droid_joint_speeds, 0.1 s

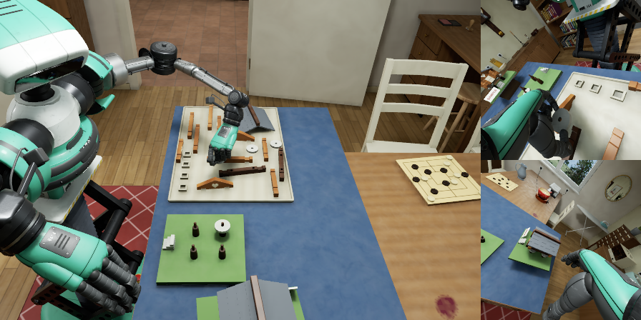R joints -2 86 54 105 90 -100 12, 378 -461 401, 0 0 -100, 100 0 0, 96, tips 15 -12 123, 21 106 124, 4 106 125, -13 107 122, -28 104 102. L joints 86 60 -91 92 123 -77 -87, 442 223 84, 0 0 -100, 36 93 0, 25, tips 17 -20 107, 16 -73 108, 6 -45 63, -10 -43 56, -22 -42 51. Torso joints 288. Base. Camera 621 -741 915, -8 76 -64, 99 13 3

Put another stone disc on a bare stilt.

[0.00, 0.01, 0.00, 0.00, 0.01, 0.00, 0.00, 0.00, 0.000, 0.000, 0.000, 0.000, 0.000, 0.000, 0.000, 0.000, 0.000, 0.000, 0.000, 0.000, 0.000, 0.000, 0.000, 0.07, -0.59, 0.02, -0.10, -0.06, 0.24, 0.42, 0.90, 0.000, 0.000, 0.000, 0.000, 0.000, 0.000, 0.000, 0.000, 0.000, 0.000, 0.000, 0.000, 0.000, 0.000, 0.000, -0.003, 0.000, 0.000, 0.00]
